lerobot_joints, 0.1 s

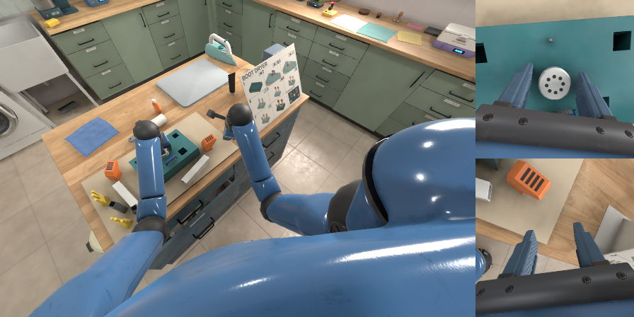R joints -5 16 115 0 -100 122, 589 -169 1036, 50 5 -87, 78 -46 42, 52. L joints -12 26 88 -8 -96 -159, 642 129 970, 34 6 -94, 20 -98 0, 61. Torso joints 728. Base. Camera 95 -25 1640, 49 -19 -85, -36 -93 0
{"right_j1.pos": -5.1, "right_j2.pos": 15.7, "right_j3.pos": 114.6, "right_j4.pos": 0.4, "right_j5.pos": -100.4, "right_j6.pos": 122.2, "right_grip.pos": 55, "left_j1.pos": -11.7, "left_j2.pos": 26.1, "left_j3.pos": 88.3, "left_j4.pos": -7.6, "left_j5.pos": -95.8, "left_j6.pos": -158.8, "left_grip.pos": 65, "t1.pos": 728.3, "forward.pos": 0.0, "left.pos": 0.0, "turn_left.pos": 0.0}

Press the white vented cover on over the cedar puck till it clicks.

{"right_j1.pos": -5.1, "right_j2.pos": 15.6, "right_j3.pos": 114.6, "right_j4.pos": 0.4, "right_j5.pos": -100.3, "right_j6.pos": 122.2, "right_grip.pos": 55, "left_j1.pos": -11.8, "left_j2.pos": 26.1, "left_j3.pos": 88.4, "left_j4.pos": -7.6, "left_j5.pos": -95.9, "left_j6.pos": -158.8, "left_grip.pos": 65, "t1.pos": 728.3, "forward.pos": 0.0, "left.pos": -0.1, "turn_left.pos": 0.0}
